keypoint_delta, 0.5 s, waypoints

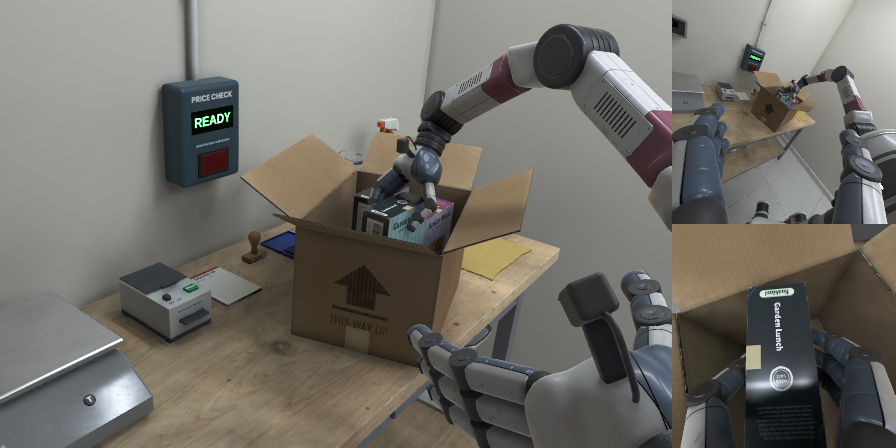R 147 460 1110, -38 79 -49, -79 0 61, 55, tips 0 -38 145, 23 34 147, 0 34 147, -23 34 147. L 149 221 352, -11 11 99, 91 -39 15, 126, tips 0 76 145, 23 -74 147, 0 -74 147, -23 -74 147. Camera 708, 3 40 92, 100 -7 0

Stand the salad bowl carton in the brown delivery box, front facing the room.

R503535500487501508510501491t500516497i500490499m500491499r500490499 L500500500
